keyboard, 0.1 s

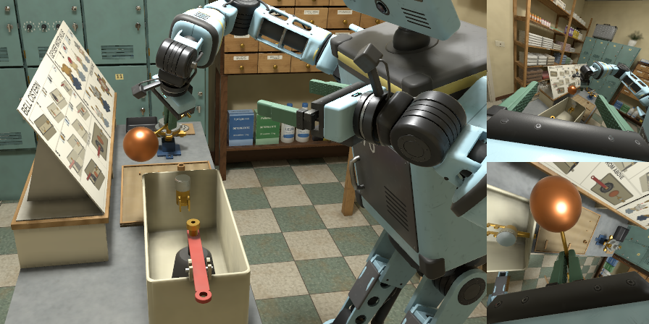R -163 506 1226, -14 89 43, -64 -41 65, 6. L 80 263 746, -73 7 68, 68 -4 73, 110. Base. Camera 798, 1 44 90, 100 -3 0

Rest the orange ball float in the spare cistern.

R> d8 r1 s26 q8 l4 x6
